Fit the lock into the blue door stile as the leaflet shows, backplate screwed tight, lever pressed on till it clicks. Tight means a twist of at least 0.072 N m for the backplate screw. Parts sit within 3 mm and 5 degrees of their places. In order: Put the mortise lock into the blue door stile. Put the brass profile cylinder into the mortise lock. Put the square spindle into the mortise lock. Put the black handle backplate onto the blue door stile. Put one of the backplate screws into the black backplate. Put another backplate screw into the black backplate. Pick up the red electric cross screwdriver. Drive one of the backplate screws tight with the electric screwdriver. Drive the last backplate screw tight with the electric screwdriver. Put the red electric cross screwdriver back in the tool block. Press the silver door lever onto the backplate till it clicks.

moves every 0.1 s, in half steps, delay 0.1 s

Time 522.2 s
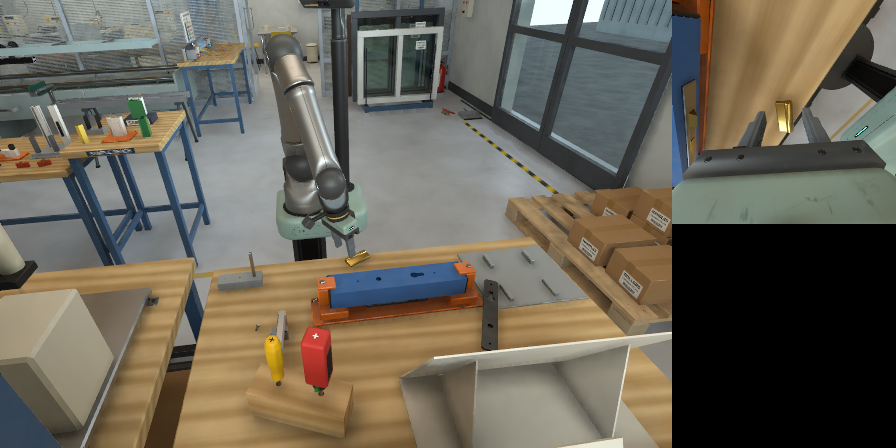C533 R500663471514598510441500581052e464539520

hold
hold
hold
R502522501
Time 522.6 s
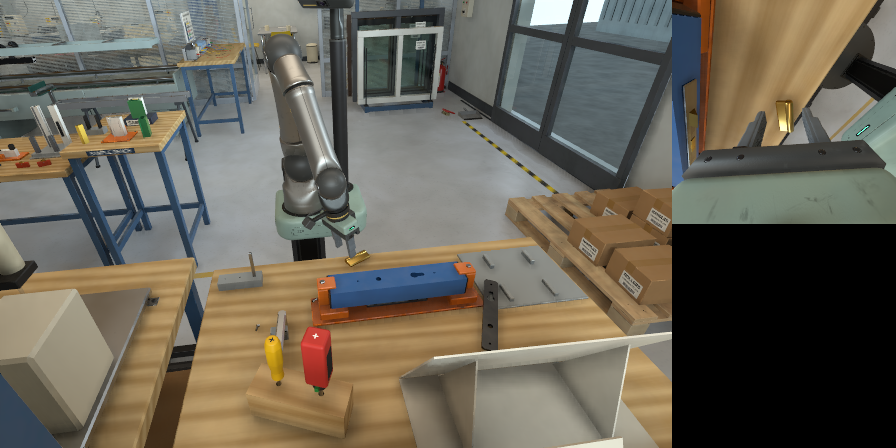C533 R501663471514598510441500581052e464539519

R505544504
R507554505
R507550505
R503538503
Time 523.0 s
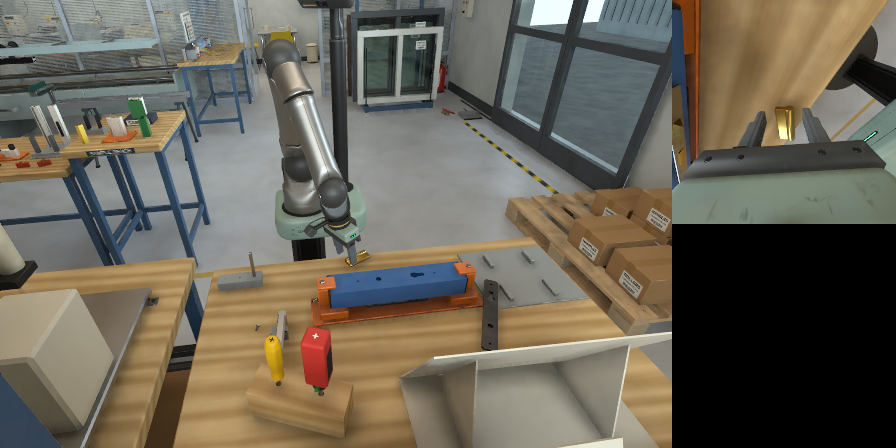C533 R502671471514598510441500580052e464542512

R503522503
R502510501
hold
hold
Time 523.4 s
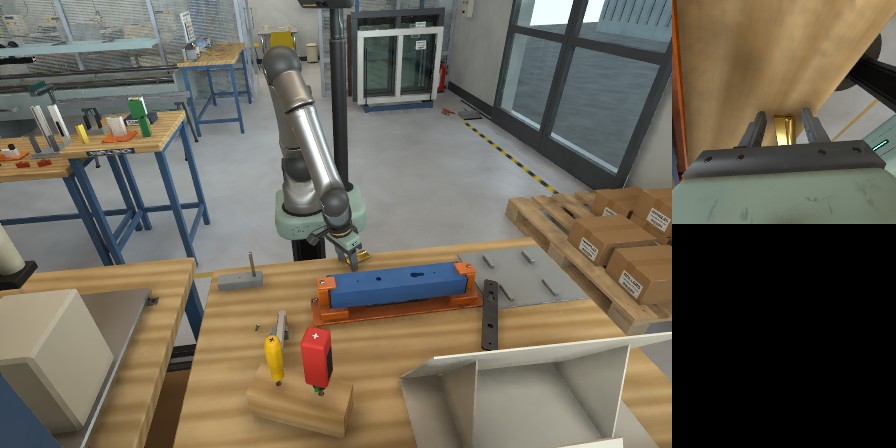C533 R502677472514598510441500581051e464544507

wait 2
R499502497500502500497
R497500497
R497500497500500500497
hold
R500500500499500502497
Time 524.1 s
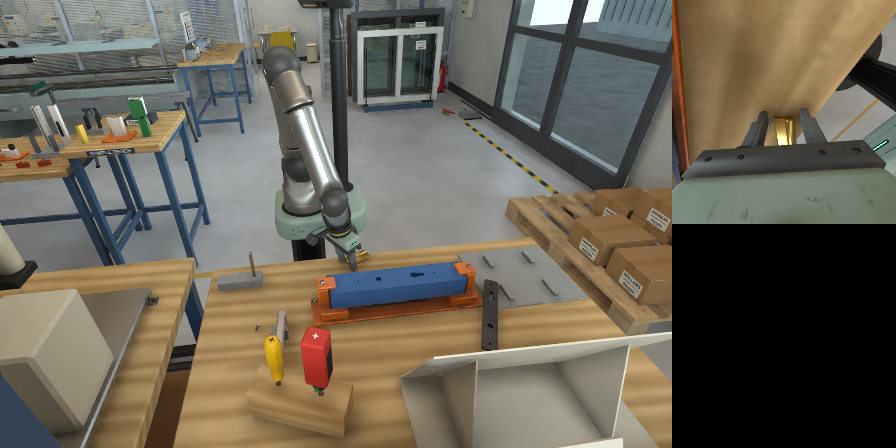C533 R502677472514598510441500581046e464544507

hold
R500500500500500500497
hold
R500500500500500500497
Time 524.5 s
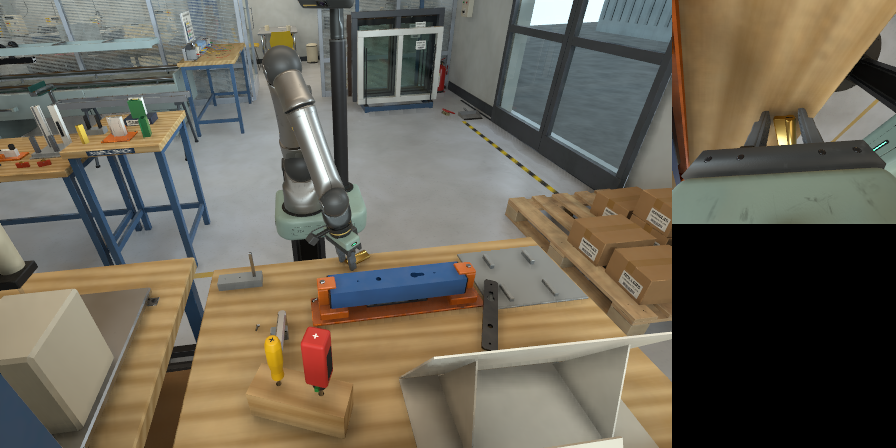C533 R502677472514599510441500581040e464544507

hold
R500500500500500500497
hold
R500500500500500500497
